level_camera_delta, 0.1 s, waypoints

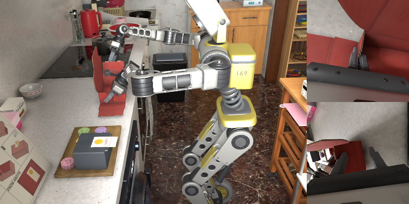R -267 575 1534, -35 76 -55, -5 57 82, 58. L -262 661 1286, -65 76 4, -1 -6 100, 2. Base. Camera 684, -2 47 88, 100 5 0

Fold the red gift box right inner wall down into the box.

R500520465496500499501 L502520501494499504498 B500500500
